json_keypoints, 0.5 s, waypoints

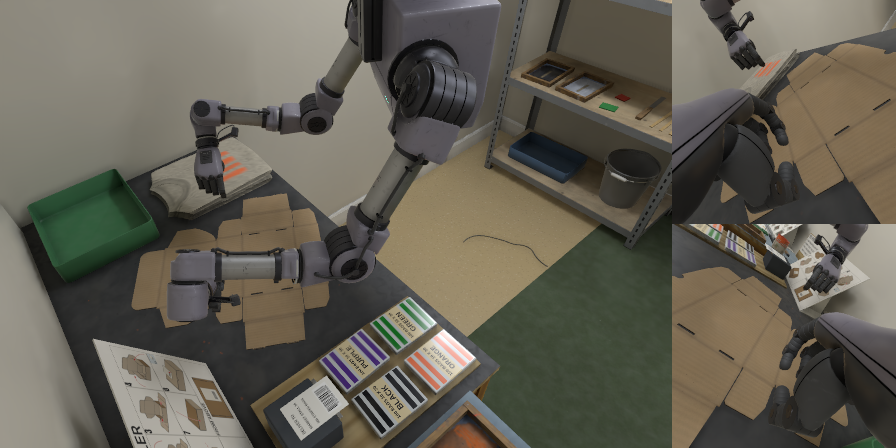R 510 -185 109, 0 17 -99, 0 99 17, 9, tips 16 29 108, 22 63 109, 5 43 74, -11 41 66, -27 37 59. L 510 185 109, 0 -18 -98, 0 98 -18, 9, tips 16 -29 108, 22 -64 110, 5 -43 74, -11 -40 66, -27 -37 60. Base. Camera 289 877 978, -7 -71 -70, -99 16 -6
{"right": {"points": [509.7, -205.8, 227.1, 509.7, -199.7, 106.3, 509.7, -171.0, 111.3], "thumb": [15.6, 29.1, 108.1], "index": [22.3, 63.1, 109.5], "middle": [5.0, 43.5, 74.3], "ring": [-11.4, 40.6, 65.9], "little": [-27.0, 37.5, 59.4]}, "left": {"points": [509.7, 206.5, 226.9, 510.0, 199.8, 106.2, 509.9, 170.8, 111.4], "thumb": [15.6, -29.0, 108.0], "index": [22.4, -63.6, 109.7], "middle": [5.0, -43.5, 74.3], "ring": [-11.3, -40.3, 66.3], "little": [-27.0, -37.5, 59.9]}, "base": [0.0, 0.0, 0.000]}

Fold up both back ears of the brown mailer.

{"right": {"points": [509.7, -207.4, 146.6, 509.7, -199.6, 26.0, 509.7, -170.8, 31.4], "thumb": [14.9, 28.9, 108.5], "index": [22.1, 63.2, 109.5], "middle": [5.0, 43.5, 74.4], "ring": [-11.3, 40.7, 66.0], "little": [-27.0, 37.4, 59.4]}, "left": {"points": [509.1, 208.0, 146.5, 509.5, 200.1, 25.9, 509.4, 171.1, 31.4], "thumb": [15.5, -29.0, 108.0], "index": [22.2, -63.7, 109.8], "middle": [5.0, -43.9, 74.0], "ring": [-11.4, -40.4, 66.3], "little": [-27.0, -37.5, 60.2]}, "base": [0.2, 0.0, 0.000]}
